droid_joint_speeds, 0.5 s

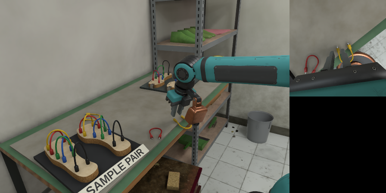R joints 3 -28 125 -9 65 -154, 435 -53 58, 30 -16 -94, -45 -89 0, 22. Camera 47 670 490, 56 -73 -39, -81 -58 -6

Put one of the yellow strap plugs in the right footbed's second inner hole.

[0.00, 0.01, 0.11, -0.01, -0.12, 0.02, 0.80]
